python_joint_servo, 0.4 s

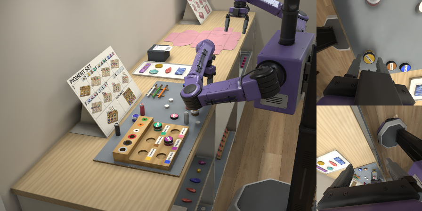R joints 138 89 68 105 70 134 69, 401 -393 237, 2 39 -92, -100 6 0, 94. L joints 70 16 109 103 -55 -136 -152, 421 -14 55, 0 0 -100, 97 -24 0, 47. Torso joints 668. Base. Camera -206 1497 885, 45 -75 -49, -87 -49 -6
right.servo_j([2.415, 1.550, 1.193, 1.825, 1.230, 2.340, 1.204])
right.gripper.move(0.094)
left.servo_j([1.225, 0.280, 1.906, 1.790, -0.961, -2.377, -2.655])
left.gripper.move(0.047)
torso.move(0.668)
base.move(0.000, 0.000, 0.000)

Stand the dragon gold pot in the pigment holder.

right.servo_j([2.413, 1.553, 1.191, 1.827, 1.230, 2.337, 1.205])
left.servo_j([1.193, 0.277, 1.913, 1.791, -0.992, -2.380, -2.645])
